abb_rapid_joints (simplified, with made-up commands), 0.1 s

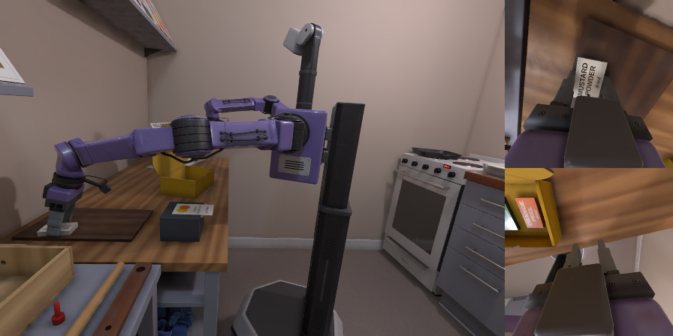R joints 120 43 62 95 -39 -98 58, 529 -207 171, 0 0 -100, 30 -95 0, 34. L joints 90 55 73 54 -67 -74 52, 632 529 28, 22 13 -97, 50 -87 0, 49. Torso joints 680. Base. Camera -33 971 377, 26 -94 -23, -96 -28 7
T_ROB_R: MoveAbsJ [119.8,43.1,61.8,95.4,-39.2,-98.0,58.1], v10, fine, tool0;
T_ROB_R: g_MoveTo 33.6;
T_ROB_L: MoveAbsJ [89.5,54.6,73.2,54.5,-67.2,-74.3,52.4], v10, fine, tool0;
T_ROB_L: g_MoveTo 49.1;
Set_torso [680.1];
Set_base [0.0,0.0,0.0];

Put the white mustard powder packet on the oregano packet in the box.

T_ROB_L: MoveAbsJ [89.9,54.8,73.4,54.7,-67.1,-74.9,52.6], v20, fine, tool0;
T_ROB_L: g_MoveTo 44.2;
